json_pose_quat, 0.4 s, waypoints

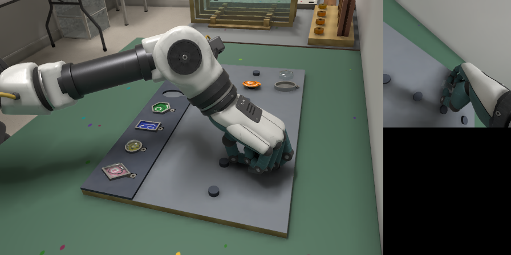R 639 -431 8, 0 0 -100, 79 -62 0, 7, tips 18 31 106, 18 62 108, 7 44 67, -10 40 60, -21 39 54. Base. Camera 434 -773 380, 23 78 -59, 94 -34 -8
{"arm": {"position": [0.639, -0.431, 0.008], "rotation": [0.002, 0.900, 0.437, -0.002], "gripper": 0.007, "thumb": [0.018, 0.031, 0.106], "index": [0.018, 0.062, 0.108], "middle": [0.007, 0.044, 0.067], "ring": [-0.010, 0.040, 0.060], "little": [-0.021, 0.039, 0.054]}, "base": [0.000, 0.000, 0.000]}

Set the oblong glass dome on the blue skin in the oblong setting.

{"arm": {"position": [0.635, -0.426, 0.033], "rotation": [0.001, 0.889, 0.458, -0.002], "gripper": 0.000, "thumb": [0.018, 0.033, 0.105], "index": [0.018, 0.057, 0.106], "middle": [0.007, 0.044, 0.064], "ring": [-0.010, 0.040, 0.058], "little": [-0.021, 0.040, 0.052]}}
